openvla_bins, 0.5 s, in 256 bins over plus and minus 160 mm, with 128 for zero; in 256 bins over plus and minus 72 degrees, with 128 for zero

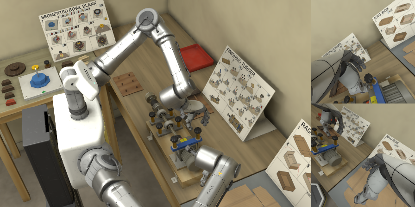R 211 271 1543, -16 69 70, 76 -37 54, 89, tips 10 -2 134, 25 104 136, 6 104 135, -12 104 131. L 179 92 1758, 9 74 66, -87 38 -31, 46, tips 13 -19 134, 26 -82 136, 6 -82 136, -11 -43 71. Base. Camera 1492, -9 -74 -66

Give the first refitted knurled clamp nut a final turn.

128 128 128 128 128 128 219 128 128 128 128 128 128 128 128 128 128 128 128 111 134 124 123 78 83 114 128 128 128 128 128 128 128 128 128 128 128 128 128 128 128
